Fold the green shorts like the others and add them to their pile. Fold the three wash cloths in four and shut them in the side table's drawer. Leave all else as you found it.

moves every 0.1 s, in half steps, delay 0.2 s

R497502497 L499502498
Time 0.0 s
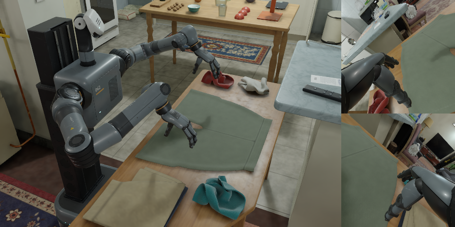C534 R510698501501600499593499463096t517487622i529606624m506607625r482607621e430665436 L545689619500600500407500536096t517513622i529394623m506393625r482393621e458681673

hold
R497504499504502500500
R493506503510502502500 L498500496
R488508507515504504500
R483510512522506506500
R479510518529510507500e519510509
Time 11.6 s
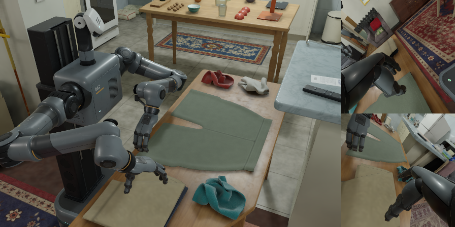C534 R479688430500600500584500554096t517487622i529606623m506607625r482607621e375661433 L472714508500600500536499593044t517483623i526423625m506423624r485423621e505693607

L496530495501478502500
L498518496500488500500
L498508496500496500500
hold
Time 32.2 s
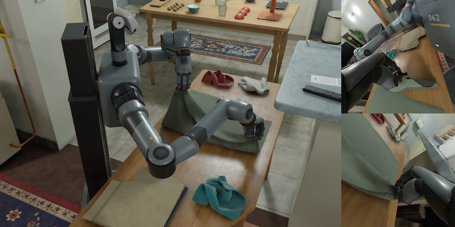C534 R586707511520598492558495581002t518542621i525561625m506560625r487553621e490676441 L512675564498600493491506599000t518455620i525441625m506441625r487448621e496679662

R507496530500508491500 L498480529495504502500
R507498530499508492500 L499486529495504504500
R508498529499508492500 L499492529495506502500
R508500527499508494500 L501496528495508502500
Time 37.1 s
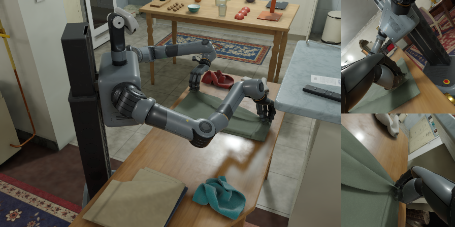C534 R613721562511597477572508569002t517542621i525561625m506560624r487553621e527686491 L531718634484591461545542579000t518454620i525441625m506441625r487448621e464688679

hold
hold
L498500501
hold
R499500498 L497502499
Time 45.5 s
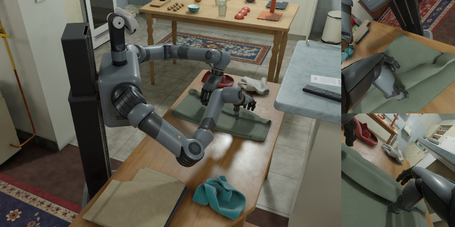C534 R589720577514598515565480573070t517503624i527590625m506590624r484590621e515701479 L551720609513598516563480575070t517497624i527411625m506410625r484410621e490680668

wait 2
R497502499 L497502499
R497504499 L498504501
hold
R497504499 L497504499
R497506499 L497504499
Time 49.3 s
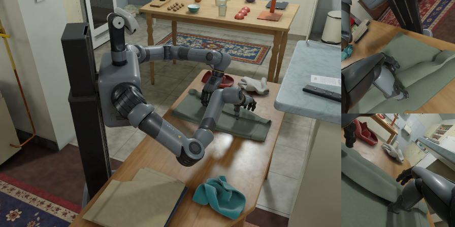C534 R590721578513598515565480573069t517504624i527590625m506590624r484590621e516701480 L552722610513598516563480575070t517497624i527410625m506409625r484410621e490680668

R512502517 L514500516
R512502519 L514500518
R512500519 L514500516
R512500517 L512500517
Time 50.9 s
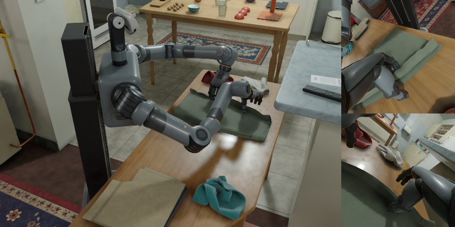C534 R601721591513598515565480573070t517503624i527590625m506590624r484590621e523697495 L563721623513598516563480575070t517497624i527410625m506410625r484410621e493678666

hold
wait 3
Ri500499500m500499500 Lr500501500
R500500500t500502500i500498500r500499500 L497500503t500497500i500501500m500501500r500505500
R503502503501502497500t500508500i500495500m500497500r500497500 L497500508501498497500t500490500i500505500m500503499
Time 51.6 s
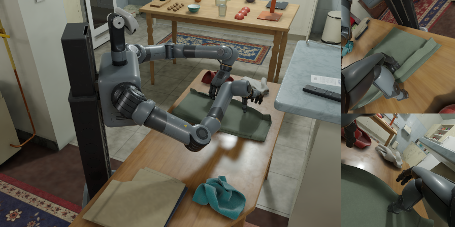C534 R601721592513598515565480573070t517503624i527590625m506590624r484590621e523697496 L563721624513598516563480575070t517497624i527410625m506410625r484410621e493678666

R508502508501504497500t500504500i500497500 L496502515501496497500t500499500i500501500m500500499r500502500
R511502506500504500500t500509500i500494500m500496500r500495500 L493502518500494500500t500490500i500506500m500504500r500503500
R514500507500506500500t500501500i500498500m500498500r500499500 L492502521500494500500t500499500i500502500m500502500r500502500
R517502508500508500500t500503500i500497500r501494500 L493502523500492500500t500496500i500504500m500505501r500504500
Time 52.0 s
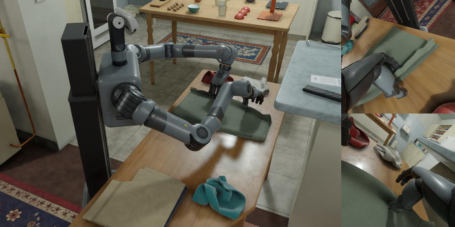C534 R603721593515598515567479572062t517508624i527586625m506587625r484587621e523697497 L563721626514598516561479576063t517492624i527413625m506411624r484414621e492678667

R515502509500508500500t501513499i499492500m500495500r501493500 L492502526500492500500i500504500m500505500
R515502509499506498500t500504500i500495500r500496500 L492502526500492500500t500497500i500505500m500505500r500505500
R515500509499506498500t500502500m500495500r500496500 L493502523500494500500t500497500i500505500m500505500
R515500509502508499500t499500500i500497500m500495500r500496500 L493500525500494500500t500497500i500502500m500501500r500505500
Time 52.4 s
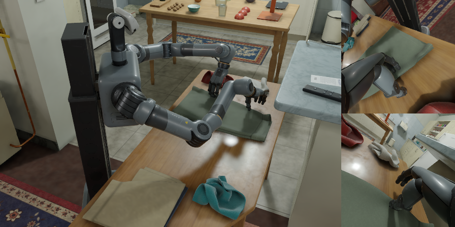C534 R608721595515598514571479568046t517518623i526578625m506582625r484580621e525695503 L562722632512598517556479580053t517488624i527419625m506417625r484419621e488678670

R517502508502508499500m500495500 L493502525500492500500t501486498i499508499m500504499r500504500
R515502509499506498500t500504500i500495500m500495500r500495500 L493502523500492500500t500497500i500504500m500504500r500504500
R513500510499506498500t500504500m500495500 L494502520500494500500t500497500i500505500m500505500r500504500
R510502509500506500500t501507499i500496499m500498499r501494500 L495502518500494500500t500500501i500503500m500504500r500504500
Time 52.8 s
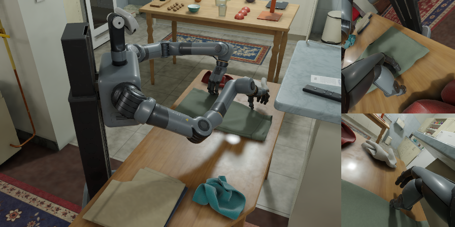C534 R611721597516598514574479564044t517516624i526576625m506577625r485577621e525694506 L561722637511598518552479583041t517480623i526424624m506421624r485423621e486677672

R509502505500504500500t501518497i499490499m500495499r501494500 L496502515m500505500
R505500502500504500500t499500500i500500501m500499500r500498500 L494500511500496500500t500493499i500504500m500502500r500504500
Rt500508499i500495500m500496500r500501500 Lt500499500i500501500m500501500r500501500
Rt499492502i500504501m500500501 L496500502m500501500
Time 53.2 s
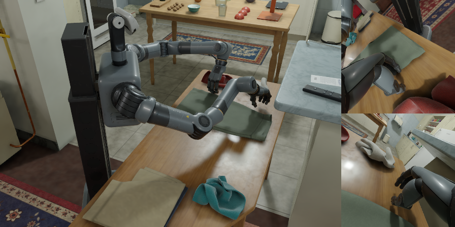C534 R614721599516598513576479562026t517528622i525568624m506573624r485570621e526692510 L560722641511598518549479584035t517479624i526428624m506426624r485428621e484677673

Ri500502500 Li500499500r500499500
R497502497t500494501 Lr500499500
Ri500502500
hold
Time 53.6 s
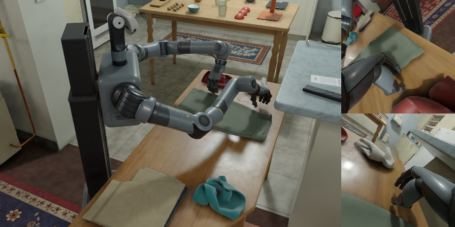C534 R615721599516598513577479561032t516523624i526571625m506572625r485572621e526692511 L560722642510598518549479585033t517478624i526429624m506427624r485428621e483677674

hold
Lt500501500i500499500
R494496496500504500500t500495500i500505500m500505500r500505500 L497494499499496498500t500506500i501495500m500495500r500495500
R492488491498506501500 L498486501497492499500
R489482485499510503500 L499478503496490502500
R486480484498512505500 L503474501495486502500i500498500
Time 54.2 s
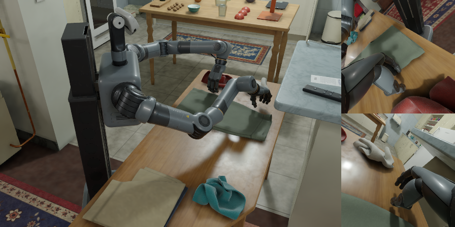C534 R614721599516598512578479560038t517520624i526574625m506574625r485574621e526692511 L560721642510598518547479586038t517481624i526426625m506425624r485426621e483677674

R485480480498514505500 L504472500495482502500
R484474479498516505500 L504470500495482502500e519488489
R483476477496516506500 L506470499495482502500
R482480479496516506500 L507472497495480502500
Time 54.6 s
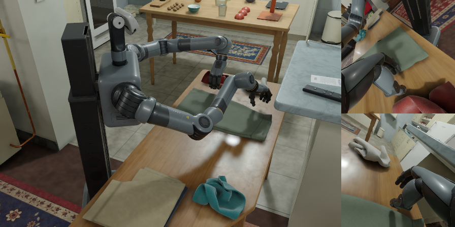C534 R612716594514599509585483551044t517517624i526577625m506577625r485577621e526692508 L561714642506599515536484592044t517484624i526423625m506423624r485423621e483674675

R481486478496516506500 L509480496494480501500
R481488478496516506500 L509482496494480501500
R481490476496516506500 L512486493494474501500
R480492474498514505500 L519488488496468500500
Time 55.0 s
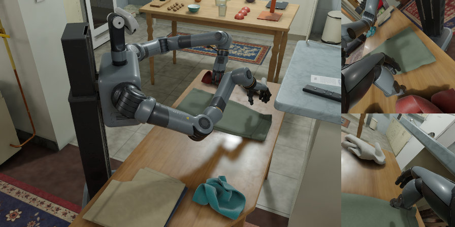C534 R608712590510599505591488540044t517517624i526577625m506577625r485577621e526692507 L564709641503599511522489597044t517484624i526423625m506423624r485423621e484673675

R479494472498514505500 L527492482495466498500
R478496470498514505500 L533492475495466498500
R476496469498514505500e501498488 L538492468495464498500
R476496469498514505500 L543492464495464498500
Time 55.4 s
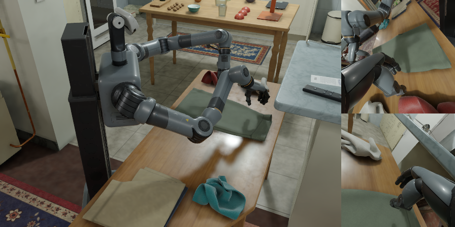C534 R605710585508600503595492531044t517517624i526577625m506577625r485577621e526693505 L569707638501600508501492600044t517484624i526423625m506423624r485423621e484673674

R476498471498514505500 L546494460495464498500
R476498471498514505500 L548494459495464498500
R478498470498514505500 L545496458495464498500e537500469
R480498474500514504500 L541498460497464497500e533500470
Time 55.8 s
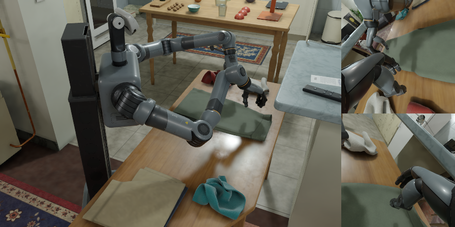C534 R600710578504600502598495521044t517517624i526577625m506577625r485577621e525694500 L579706631500600504474496596044t517484624i526423625m506423624r485423621e488674671

R481500478500514504500 L536498462497464497500e530500474
R484500479497514503500 L532500464495466498500
R487500480497510503500 L528500468497468497500
R488500481499508503500 L524502470499468498500
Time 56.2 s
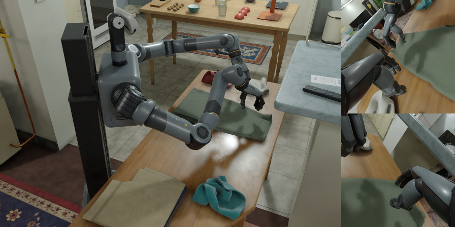C534 R596709573501600501599499511044t517517624i526577625m506577625r485577621e524696498 L589705623499600501449499586044t517484624i526423625m506423624r485423621e492673668

R488500483500508500500 L521506469501468497500
R488500483500508500500 L519506468501468497500
R489502485500506500500 L518508470499470498500
R490502487500506500500 L516510471499470498500
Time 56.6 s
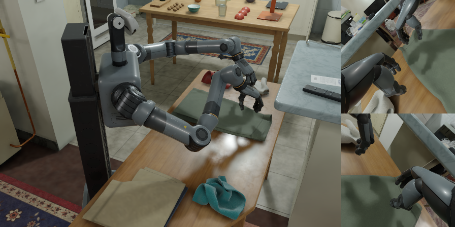C534 R594709569500600500600500503044t517517624i526577625m506577625r485577621e523697496 L595706615500600500428500569044t517484624i526423625m506423624r485423621e495674665

R493502490500506500500 L512510473500472500500
R494500492500506500500 L509510476500476500500
R494500492500506500500 L506508480499480498500
L504506485501486497500
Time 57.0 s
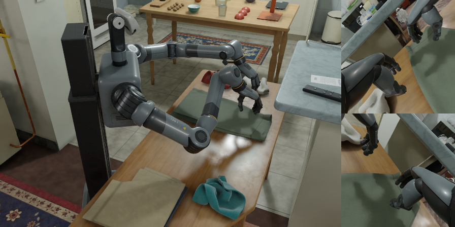C534 R593709567500600501600500499044t517517624i526577625m506577625r485577621e522698495 L599708610500600500415500553044t517484624i526423625m506423624r485423621e497675662

L500504491502492499500
hold
L496502500
hold
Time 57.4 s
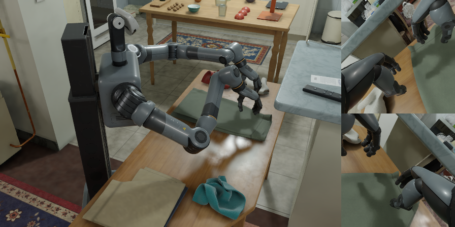C534 R592709566500600501600500497044t517517624i526577625m506577625r485577621e522698495 L600709608500600500412500547044t517484624i526423625m506423624r485423621e498676661

hold
hold
L497500499 B500500495
B500500481
R498500496 L498500496 B500500461
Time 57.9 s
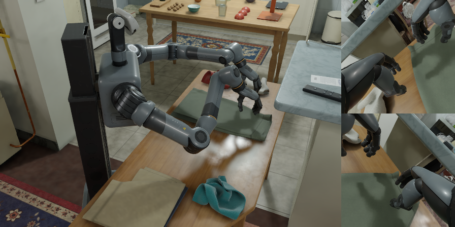C534 R592709566500600501600500497044t517517624i526577625m506577625r485577621e522698495 L600709608500600500412500547044t517484624i526423625m506423624r485423621e498676662

R499502492500502500500 L499500494500500500500 B500500448
L499500492 B500500446
B500500458
L495500504 B500500477
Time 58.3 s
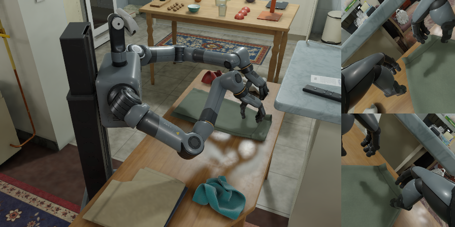C534 R593709547500600500599500485044t517517624i526577625m506577625r485577621e516698486 L605709588500600500418500557044t517484624i526423625m506423624r485423621e508676654

R496498506
R496500506 L497502508
hold
L496500500
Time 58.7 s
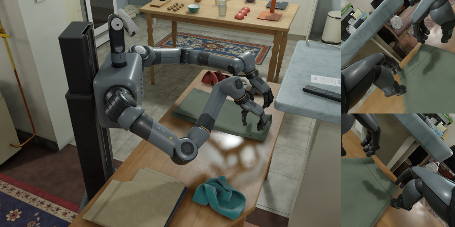C534 R591709537500600500598500479044t517517624i526577625m506577625r485577621e509698479 L606709577500600500421500562044t517484624i526423625m506423624r485423621e516676647

hold
hold
Rt500501500i500499500m500499500r500499500 Lr500499500
R501504497t500499500i500501500m500501500r500501500 L502502495t500501500i500499500m500499500
R507506497 L508504488
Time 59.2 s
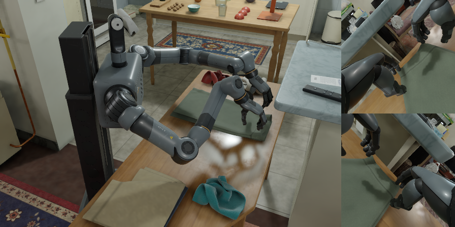C534 R591709538500600500598500479044t517517624i526577625m506577625r485577621e510698480 L606709578500600500421500562044t517484624i526423625m506423624r485423621e515676648

R514512496 L514508483
R515514495500498500500 L518512481
R515518495 L519516479500502500500
R515520495500498500500 L519518479
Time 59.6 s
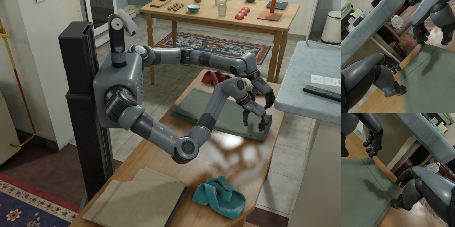C534 R594711537500600500598500479045t517516624i526578625m506578625r485578621e510698480 L609710575500600500421500562046t517484624i526422624m506422624r485422621e517676645

R514520496 L515522480
R512522497500498500500 L512522484
R508524499 L510524487
R505524498 L506526489
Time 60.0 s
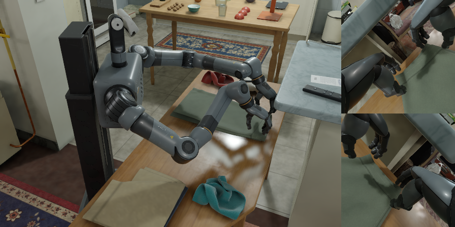C534 R598715536500600500598500481045t517516624i526578625m506578625r485578621e510698481 L614715571500600500422500562046t517485624i526422624m506422624r485422621e520677638

R504524498 L502528490
R502522499 L500526496
R500518500 L499524498
R497514499 L498518496
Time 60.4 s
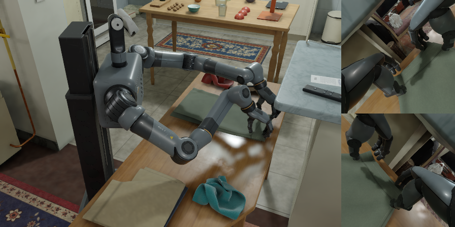C534 R599720536500600500598500481045t517516624i526578625m506578625r485578621e510699481 L616720569500600500422500562046t517485624i526422624m506422624r485422621e521679635

L497510497
L496504500
hold
hold
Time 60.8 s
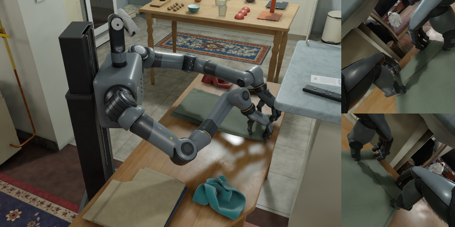C534 R600722536500600500598500481045t517516624i526578625m506578625r485578621e509701481 L616723568500600500422500562046t517485624i526422624m506422624r485422621e521680634

L496500502500502500500
hold
R498504501 L496502500500500500500
R498506501 L496504500
R497508499 L496508500
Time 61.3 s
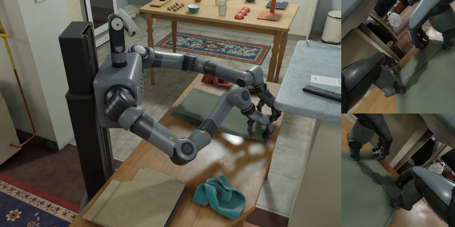C534 R600722536500600500598500481045t517516624i526578625m506578625r485578621e509701481 L616723569500600500422500563046t517485624i526422624m506422624r485422621e521680634

R497510499 L496508500
R497510499 L496508500
R497510499 L496508500
R497510499 L496508500
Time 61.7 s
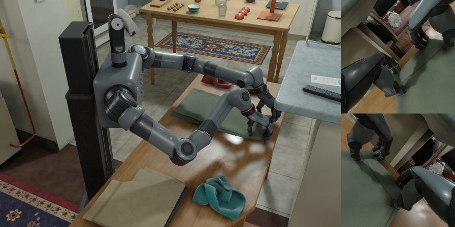C534 R600724536500600500598500481045t517516624i526578625m506578625r485578621e509701481 L616724569500600500422500563046t517485624i526422624m506422624r485422621e521681634

R497510499 L496508500
Rm500501500 L496510500
R497510499t500499500 L496510500
R497512499
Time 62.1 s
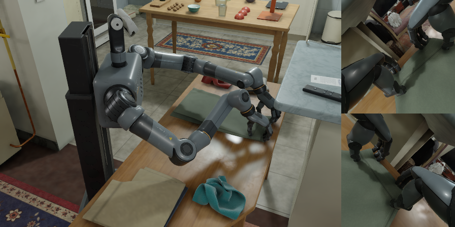C534 R600724536500600500598500481045t517516624i526578625m506578625r485578621e508701481 L616725569500600500422500563046t517484624i526422624m506422624r485422621e521682634

L497512499
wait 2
Rt500502500i500498500m500498500r500498500 Lt500498500i500502500m500502500r500502500
R497512499t501509499i500495499r501494500 L494512501t501493499i500503500m500501500r500505500
R496512500t502519497i499489498m500495499 Lt501482497i499509499m500505499
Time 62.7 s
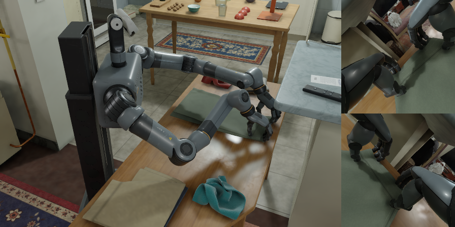C534 R600724536501600500598499481046t517516624i526578625m506578625r485578621e508701481 L616725569500600500422500563046t517485624i526422624m506422624r485422621e521682634

Rt503530492i499483496m500491498 L495510502t503470492i499516497m500508498r500504500
R496512500t503532490i499482496m500490498r500496499 L495510502t503468490i498519496m500510498r500503500
Rt502525491i499484496m500490498r500495500 L495510504t503476492i499517496m500510498r500505500
R493510499t501514495i499488498m500491499r501493500 Li499513497m500509499r501506500
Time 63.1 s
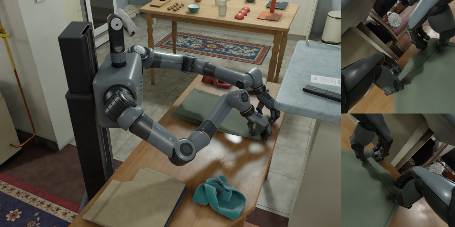C534 R599724536500600500598500481018t518535620i525567623m506571623r485572621e508702481 L616726569500600500422500563019t518465620i526431623m506428623r485427621e520682634

Rt501507498r501493500 L494508507t501494499m500507499r501507500
R494510496t500506498r501494500 L494510507t500496500i499510498m500505500r501507500
R494512496t500505499i499491498m500495499r500495500 Lt500498500i499509498
R492512497i499491498r500495500 L496512506t500496499i499510498m500504500r500505500
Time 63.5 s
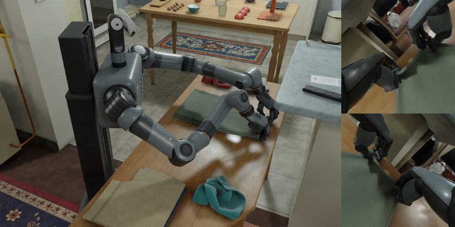C534 R599725537501600500598499481003t519544618i525562623m506564623r486565621e508702481 L615726569500600499422501563000t519453617i525438623m506437622r486434621e520682635

Rt500507498m500495499 L495512509t500496499
R494514496t501510496i499488496m500494499r500496499 L493514510t501493498i499511497m500505499r500503500
R494514496t502516493i499484495m500492498 Lt502487495i499515495m500507498r500503500
R492514497t502517492i499484494r500497499 L495514509t502486494i499516495
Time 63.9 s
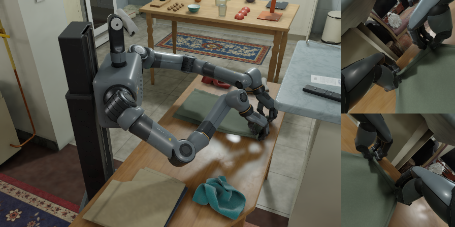C534 R598724537501600501598499481002t519544619i525562624m506563623r486561622e508702480 L615726569501600499422501563000t519453618i525439624m506439623r486440621e520683636

Ri499483494m500491497 L496514511t502485493i499517494m500507498r500502500
R494514496t502518492r500497500 L496514511t502485492i499518493m500507497r500502500
R492514497m500491497 L496514511t502484492i498519493m500508497r500502500
Rt502518491i499482493m500490497r500497500 L496514511r500502500
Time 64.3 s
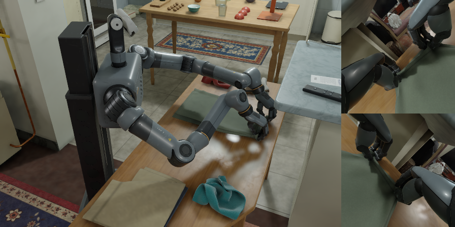C534 R598724537501600501598499481000t519545619i525561624m506562624r486559621e507702480 L614725569501600499422501563000t519452618i525438624m506440623r486442621e519683636

Rt502518491i498481493 L496514511
R494516496t502519491r500497499 L496514511t502483492m500508497
R494514496m500489496 Lr500501500
Ri498480493 Li498520493
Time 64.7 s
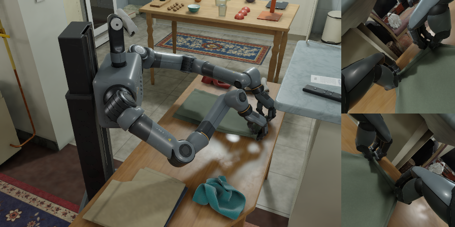C534 R597724537501600501598499481000t519545619i525561624m506562624r487557621e507703480 L614725569501600499422501563000t519452618i525439624m506441624r487444621e519683637

Rt502519490 Lt502483491m500509496r500502500
Rr500498500 Li498521492
Rt502520490i498479492m500489496 L498514510t502482490m500510496
hold
Rt502521489m500488495
Rr500498500
Li498521492
hold
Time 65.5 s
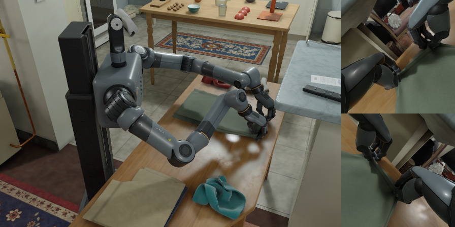C534 R597724537501600501598499481000t519545620i525561625m506561625r487554621e507703480 L613725569501600499423501563000t518452619i525439625m506441624r487446621e519683637

hold
Lr500501500
R494514496 L498512510
R492506497 L496504511m500510496
R491496500 L494496511
R487484501497502503500t502522489 L491482510503500501500t502481490i498521491
R485472505i498479491 L488470512503500501500
R483462505498504501500 L483460512503500501500
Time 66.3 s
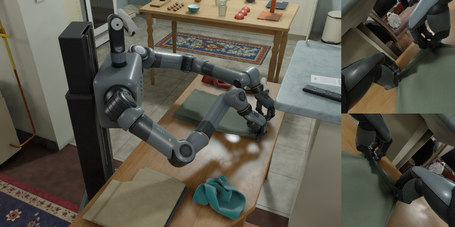C534 R597723538501600501598500481000t519545620i525561625m506560625r487554621e507703480 L613725570500600499422500563000t518452619i525439625m506442624r487447621e519683638

R481458506 L481458511
R479458507497502499500m500488495 L481458511501500497500
R475458509497502497500 L479458511500500496500
R474458509497502497500 L478458514498500495500
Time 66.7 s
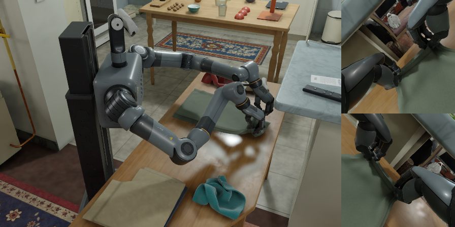C534 R594716539500600500598500479000t519545620i525561625m506560625r487554621e509701482 L610717571499600500423499564000t518452619i525439625m506442624r487447622e518680641

R474460509496500495500 L476460515498502495500
R474462509496500495500 L473460514498502496500
R472464510498502496500r500499500 L473460514498500496500
R470464511498502496500 L474460516498500495500
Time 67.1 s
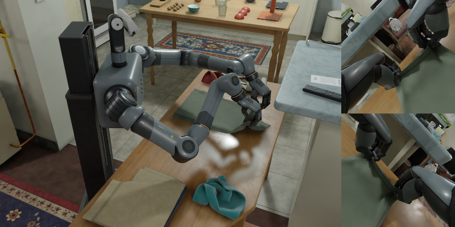C534 R589707541503600498598497479000t518545620i525560625m506560625r487554621e510699483 L606709573503600499424503564000t518452619i525439625m506442624r487447622e516678646

R468464512496502495500e512484508 L474464516498502495500
R469466514496502495500 L472464516498502496500
R468468512497502497500 L470466515498502496500e493486514
R466470513498502496500 L468466516498502496500
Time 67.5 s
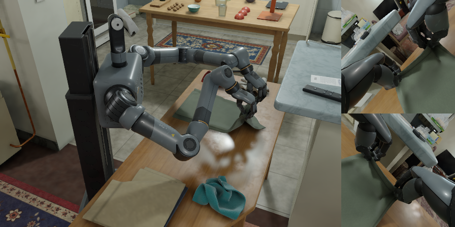C534 R583699544506600496597493478000t518545620i525560625m506560625r487553621e512697484 L600701575507600497424507565000t518452619i525439625m506442624r487447621e513677652

R465470515498502496500 L469468518498502496500
R468474516497502497500e513482510 L470472517497502497500
R471478515497502497500e519456488 L472474516498502496500
R476484510e519444474 L478480514499502498500
